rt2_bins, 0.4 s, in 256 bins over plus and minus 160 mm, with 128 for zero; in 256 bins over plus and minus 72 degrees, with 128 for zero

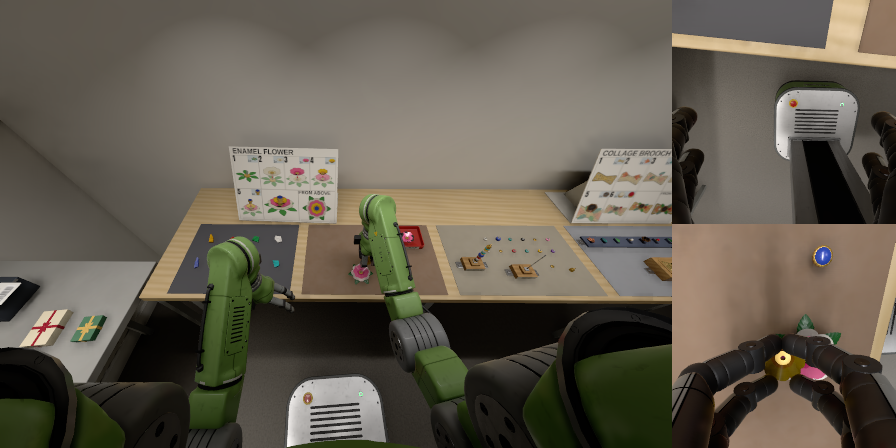R 494 -137 64, 1 0 -100, -100 3 -1, 0, tips 18 -8 145, 18 6 146, -18 12 146, -18 -13 147. L 343 182 103, 0 0 -100, 0 -100 0, 126, tips 18 74 147, 18 -74 147, -18 -74 147, -18 74 147. Base. Camera 108 -5 742, 63 -4 -78, -6 -100 0

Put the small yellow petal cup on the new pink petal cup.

0 113 140 129 128 128 129 255 128 128 128 128 128 128 128 128 128 128 128 128 128 128 128 128 128 128 0 128 128 128 128 128 128 128 128 128 128 128 128 128 128 128
